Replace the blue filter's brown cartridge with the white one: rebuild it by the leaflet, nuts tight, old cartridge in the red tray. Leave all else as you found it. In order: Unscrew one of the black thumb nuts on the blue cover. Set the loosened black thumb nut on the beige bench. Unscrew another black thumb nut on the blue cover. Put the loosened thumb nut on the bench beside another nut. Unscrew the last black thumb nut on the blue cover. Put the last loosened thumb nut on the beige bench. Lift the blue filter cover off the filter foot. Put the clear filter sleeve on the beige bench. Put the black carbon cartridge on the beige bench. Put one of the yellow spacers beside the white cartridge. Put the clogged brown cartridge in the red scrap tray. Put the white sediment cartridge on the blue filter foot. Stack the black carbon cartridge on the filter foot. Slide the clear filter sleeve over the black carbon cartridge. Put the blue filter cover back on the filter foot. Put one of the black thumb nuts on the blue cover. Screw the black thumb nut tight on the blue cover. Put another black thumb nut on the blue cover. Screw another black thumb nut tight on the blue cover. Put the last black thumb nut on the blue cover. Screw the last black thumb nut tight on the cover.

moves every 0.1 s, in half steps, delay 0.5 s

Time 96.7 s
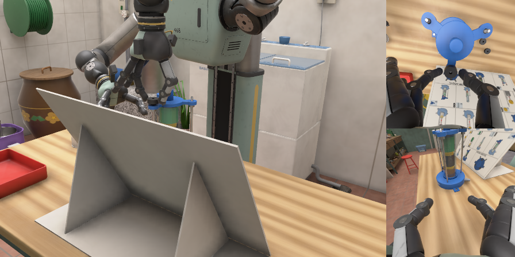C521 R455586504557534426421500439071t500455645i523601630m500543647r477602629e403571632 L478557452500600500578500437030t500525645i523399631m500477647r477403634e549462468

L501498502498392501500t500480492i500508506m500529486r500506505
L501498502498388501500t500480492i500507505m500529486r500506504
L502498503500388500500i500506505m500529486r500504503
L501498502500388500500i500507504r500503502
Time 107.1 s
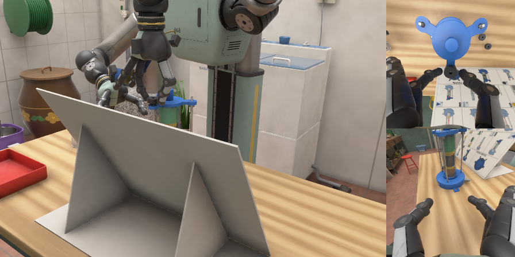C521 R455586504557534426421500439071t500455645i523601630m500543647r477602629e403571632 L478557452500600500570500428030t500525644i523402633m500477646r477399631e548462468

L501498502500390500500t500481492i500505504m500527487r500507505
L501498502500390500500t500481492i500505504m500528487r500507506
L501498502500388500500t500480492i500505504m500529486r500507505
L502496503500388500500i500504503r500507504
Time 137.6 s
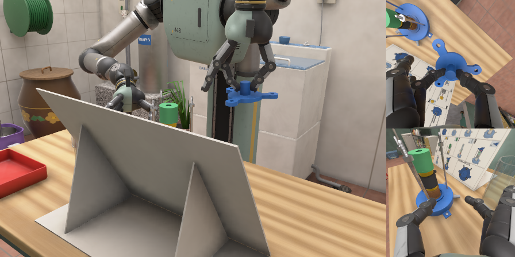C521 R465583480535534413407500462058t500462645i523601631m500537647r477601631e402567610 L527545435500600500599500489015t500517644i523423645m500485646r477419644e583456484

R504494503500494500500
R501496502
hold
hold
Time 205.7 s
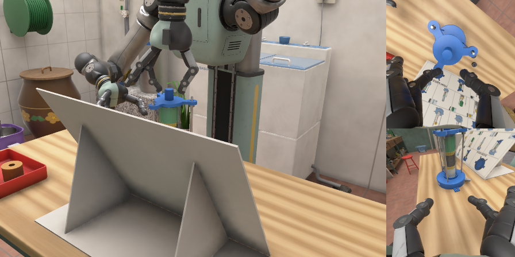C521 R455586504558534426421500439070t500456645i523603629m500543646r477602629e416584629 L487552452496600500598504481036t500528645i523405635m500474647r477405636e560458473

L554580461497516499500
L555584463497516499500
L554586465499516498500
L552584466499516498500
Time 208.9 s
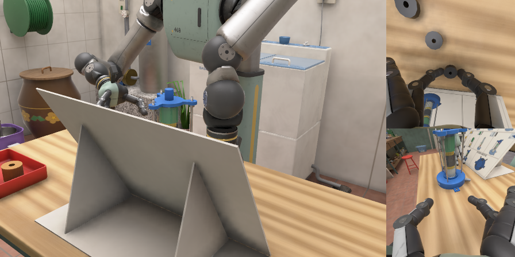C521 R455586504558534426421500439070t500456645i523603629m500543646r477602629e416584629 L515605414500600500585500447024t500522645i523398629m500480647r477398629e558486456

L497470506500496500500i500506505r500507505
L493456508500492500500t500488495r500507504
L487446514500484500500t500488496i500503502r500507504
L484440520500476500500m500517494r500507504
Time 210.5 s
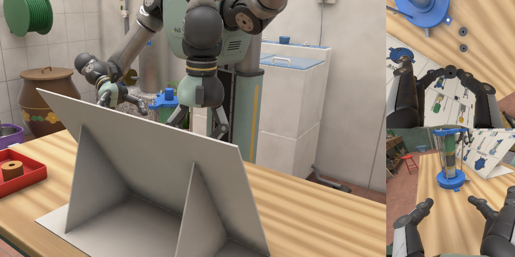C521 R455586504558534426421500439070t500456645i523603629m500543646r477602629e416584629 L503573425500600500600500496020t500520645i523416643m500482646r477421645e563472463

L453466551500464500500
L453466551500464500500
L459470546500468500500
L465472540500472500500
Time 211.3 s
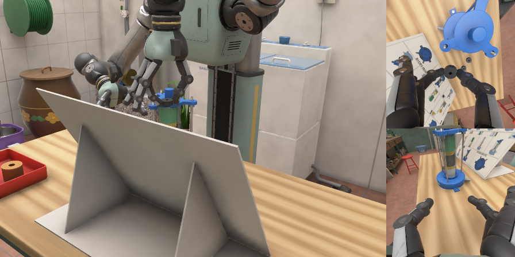C521 R455586504558534426421500439070t500456645i523603629m500543646r477602629e416584629 L485555444500600500588500548020t500520645i523416643m500482646r477421645e554463467

hold
hold
hold
hold
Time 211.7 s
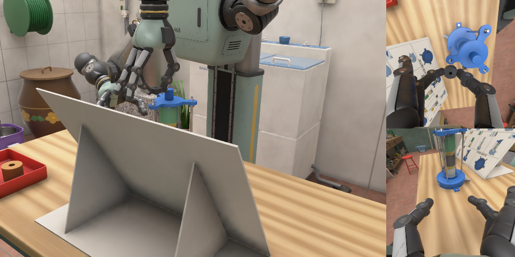C521 R455586504558534426421500439070t500456645i523603629m500543646r477602629e416584629 L479551451500600499579500561020t500520645i523416643m500482646r477421645e550461469

hold
L498504505
L496510509
L496516509
L495518507
L498516505
L500514504
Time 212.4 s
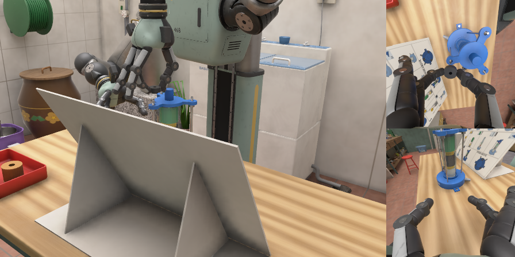C521 R455586504558534426421500439070t500456645i523603629m500543646r477602629e416584629 L479551451500600500579500562020t500520645i523416643m500482646r477421645e550461469

L502510503
L501506502
L501502502
L501500502500506500500
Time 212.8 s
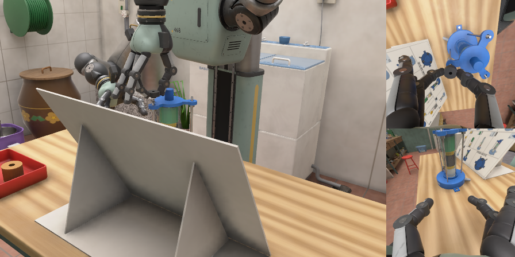C521 R455586504558534426421500439070t500456645i523603629m500543646r477602629e416584629 L478554452500600500579500562020t500520645i523416643m500482646r477421645e549462468

L501498502501540502500
L502498503501576502500
L502498503500592500500e496500500
L500498504500594500500e495508496
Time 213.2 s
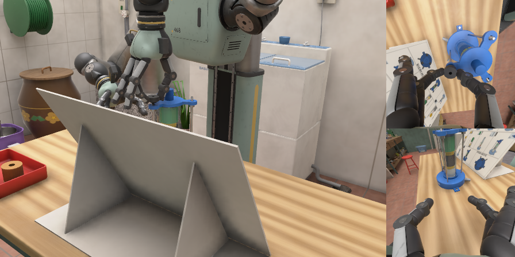C521 R455586504558534426421500439070t500456645i523603629m500543646r477602629e416584629 L478557452500600500579500562020t500520645i523416643m500481647r477421645e549463467

L500498504500596500500
L502498503500596500500e493494504
L500498504500594500500e494506494
L500498504500596500500
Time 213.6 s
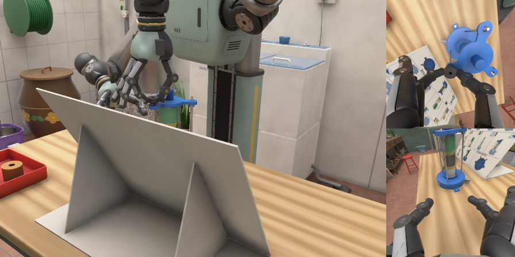C521 R455586504558534426421500439070t500456645i523603629m500543646r477602629e416584629 L478557452500600500593500536020t500520645i523416643m500481646r477421645e549462468

L502498503500596500500e494498501
L502498503500588500500e495508496
L502498503500554500500
L502498503500520500500
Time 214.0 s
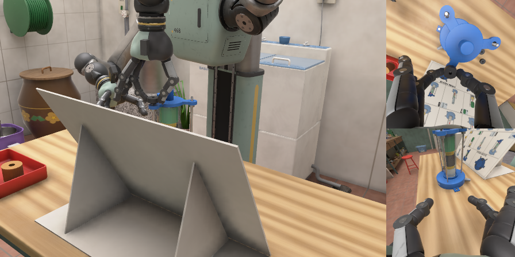C521 R455586504558534426421500439070t500456645i523603629m500543646r477602629e416584629 L478557452500600500594500467020t500519645i523416643m500481646r477421645e549462468

hold
hold
L502498503500496500500t500491497i500496498m500514495r500501500
Lt500497499i500499499m500505499
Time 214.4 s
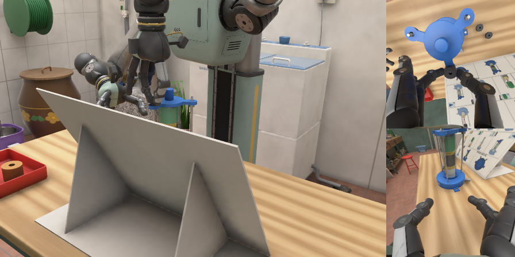C521 R455586504558534426421500439070t500456645i523603629m500543646r477602629e416584629 L478557452500600500551500414020t500520645i523416643m500482646r477421645e549463467

L502498503500496500500t500501500i500501500m500499500r500499500
Li500501501r500499500
L502498503t500501500i500503502m500499500
L502498503500492500500m500499500
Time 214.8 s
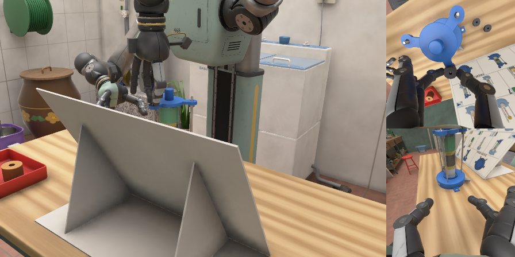C521 R455586504558534426421500439070t500456645i523603629m500543646r477602629e416584629 L478557452499600500543500410020t500520645i523416643m500482646r477421645e549463467

L502498503499456498500t500503500i500497498m500497500r500496498
L501498502499416498500t500505500m500496500
L499498503500394500500t500506500e498520485
L499496503500390500500t500503500i500493496r500493496
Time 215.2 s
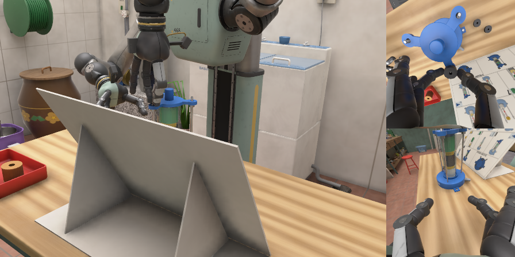C521 R455586504558534426421500439070t500456645i523603629m500543646r477602629e416584629 L478557452499600500545500411023t500521645i523416643m500480647r477421645e549463467

L501498502500390500500i500490493r500487492
L501498502498392501500i500489492r500487491
L502498503500390500500t500499500i500491493r500488492e496500500
L502496503500390500500t500497500i500492493m500502500r500490492
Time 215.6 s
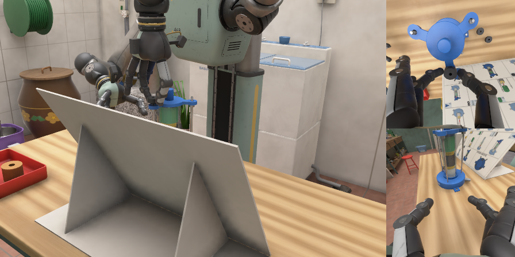C521 R455586504558534426421500439070t500456645i523603629m500543646r477602629e416584629 L478557452500600500571500430028t500524645i523415642m500478647r477419644e549464466

L499496503499388498500t500494500m500505500
L501498502499396498500t500494500m500505500
L501498502500436500500t500494500m500505500
L501498502500486500500t500497499m500504499r500499500
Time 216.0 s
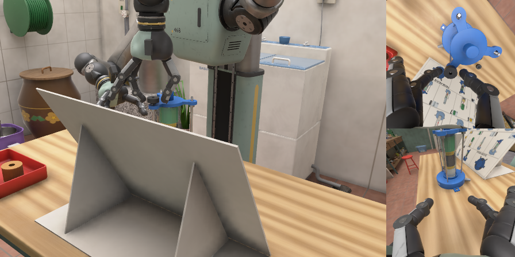C521 R455586504558534426421500439070t500456645i523603629m500543646r477602629e416584629 L478557452500600500600500504033t500527645i523405636m500476647r477408637e550467464

L502498503500542500500t500490496i500504503m500516494r500502502
L501498502500586500500t500483493i500506505m500526488r500505504
L501498502501608502500t500483492i500506505m500528487r500506505e497492506
L502498503501612502500t500483492i500506505m500528487r500506505
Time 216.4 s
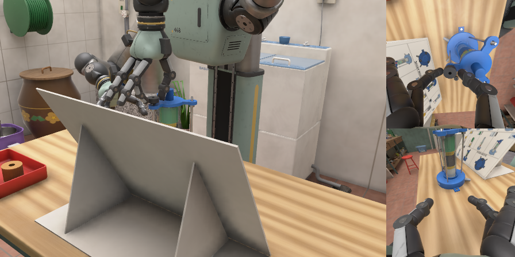C521 R455586504558534426421500439070t500456645i523603629m500543646r477602629e416584629 L478557452500600500566500575026t500523645i523398630m500478647r477399630e549468464

L502496503500612500500t500482492i500506505m500528487r500506505
L501496502500610500500i500507505m500529486r500507505
L499496503500612500500i500507504r500507504
L499496503501612502500t500486495i500504503m500523491r500504503e495488507
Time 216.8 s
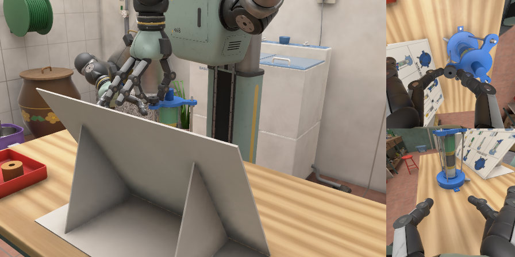C521 R455586504558534426421500439070t500456645i523603629m500543646r477602629e416584629 L478557452500600500581499558022t500520645i523400631m500480646r477400631e549467464

L500496504501612502500t500495499i500498499m500508498r500498499e495494503
L502496503500604500500t500501500i500495497m500499500r500495497e498504497
L502496503500564500500
L499498503500514500500m500499499
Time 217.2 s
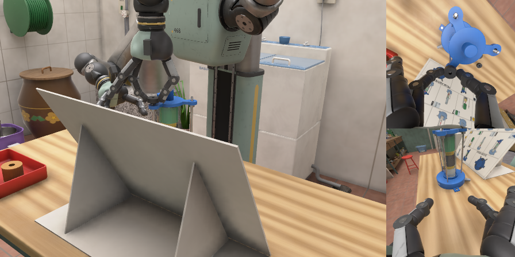C521 R455586504558534426421500439070t500456645i523603629m500543646r477602629e416584629 L478557452500600500598500479021t500520644i523407637m500481646r477407637e549464467

L499498503500458500500t500500499m500499500
L499498503499414498500t500502499m500497500
L501498502499392498500t500502499
L501498502498388501500
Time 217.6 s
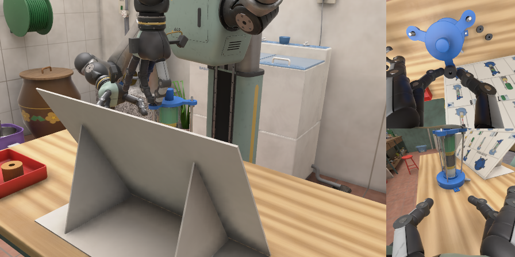C521 R455586504558534426421500439070t500456645i523603629m500543646r477602629e416584629 L478557452500600500552500415023t500521645i523409638m500480646r477408638e549462467

L502498503498388501500t500501500i500499499r500499499
L502498503500388500500t500501501i500495496m500499500r500495496
L501498502499388498500t500502501i500493494r500494495
L499498503500390500500t500500501i500492493m500501500r500493494
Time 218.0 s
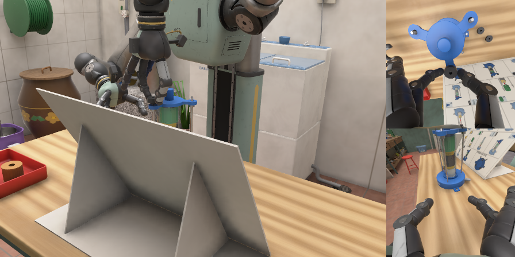C521 R455586504558534426421500439070t500456645i523603629m500543646r477602629e416584629 L478557452500600501570500429026t500523644i523407637m500478646r477406636e549464467

L502500503500390500500t500496500m500504500
L501498502500396500500t500496500r500497497
L501498502500434500500t500495500m500504500
L502498503500484500500t500498500m500500501
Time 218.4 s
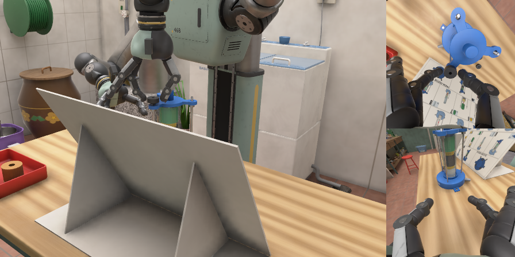C521 R455586504558534426421500439070t500456645i523603629m500543646r477602629e416584629 L478557452500600500600500504030t500524644i523405636m500477646r477405635e550466465

L502498503500542500500t500493498i500502502m500511497r500502502
L501498502500588500500t500486495i500504504m500523491r500503503
L499498503500608500500t500481492i500506505m500532485r500506505
L500498504500612500500i500506505m500530485r500506505
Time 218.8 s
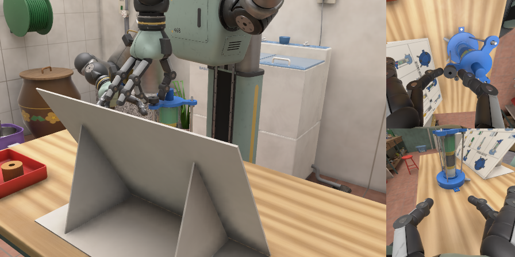C521 R455586504558534426421500439070t500456645i523603629m500543646r477602629e416584629 L478557452500600500566500575026t500523645i523398629m500478646r477398630e550469463

L502498503500612500500t500480491i500506505m500530485r500506505
L502498503501610502500t500480492i500506505m500529486r500506505
L502498503501612502500t500481492i500507505r500507505e495490507
L502498503500610500500t500486495i500504503m500522491r500504503
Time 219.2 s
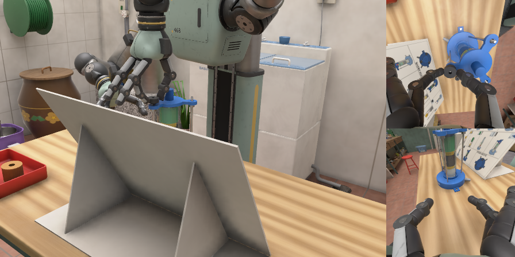C521 R455586504558534426421500439070t500456645i523603629m500543646r477602629e416584629 L478557452500600501581500559022t500520644i523399630m500480646r477399630e550467464

L502498503500610500500t500495499i500499499m500508498r500499499e492496502
L502498503500604500500t500501500i500495496m500501500r500496497e495504496
L502498503500566500500m500499500r500496497
L502498503500516500500t500500499i500497498
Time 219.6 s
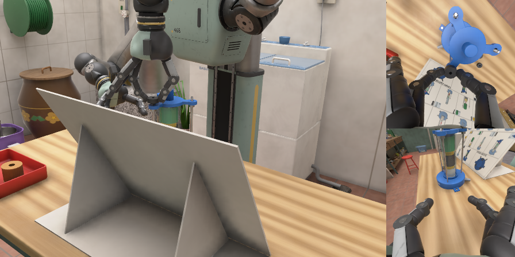C521 R455586504558534426421500439070t500456645i523603629m500543646r477602629e416584629 L478557452500600500598500479020t500520644i523405636m500482646r477406636e549463467

L501498502500458500500t500500499m500499499
L501498502500412500500t500502499m500498499
L501498502500392500500t500503500m500497500
L499498503497390499500m500498500
